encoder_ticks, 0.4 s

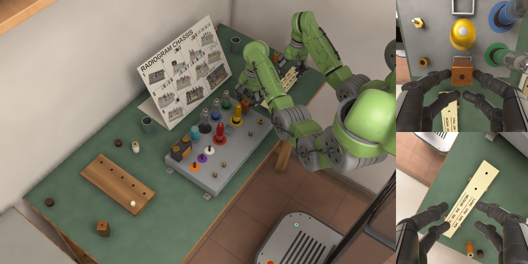R joints 20 -11 53 72 116 152 62, 459 -336 147, 0 0 -100, 83 56 0, 42, tips 18 -29 146, 18 29 147, -18 29 146, -18 -29 147. L joints -36 30 23 47 137 124 -8, 526 -126 121, 0 0 -100, 100 -2 0, 33, tips 19 24 147, 18 -25 147, -18 -10 143, -18 9 142. Torso joints 826. Base. Camera 61 837 1341, 35 -47 -81, -80 -60 1
2276,1925,2650,2872,3370,3781,2751,42,18,-29,146,18,29,147,-18,29,146,-18,-29,147,1638,2389,2315,2579,3604,3460,1954,33,19,24,147,18,-25,147,-18,-10,143,-18,9,142,826,0,0,2048

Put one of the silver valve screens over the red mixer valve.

2276,1924,2651,2873,3369,3782,2751,42,18,-29,146,18,30,147,-18,29,146,-18,-28,146,1647,2323,2458,2601,3492,3629,1830,47,19,32,147,18,-31,146,-18,-29,146,-18,30,146,826,0,0,2048
